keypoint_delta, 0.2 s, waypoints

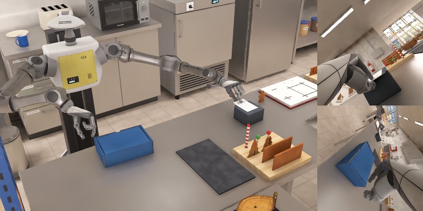R -366 910 1321, 18 82 -55, 95 1 32, 14, tips 15 29 134, 16 72 136, 7 47 80, -11 44 71. L 411 975 1700, 38 67 -64, -35 74 57, 0, tips 16 -38 134, 18 -62 136, 7 -47 80, -11 -43 71. Base. Camera 1897, -2 50 86, 100 4 0

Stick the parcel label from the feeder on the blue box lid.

R500500500496501498504501501t500500500i500499500m500500500r500500499 L500498500499504502502497497t501496500i500505500m500500499r500500500 B500500500
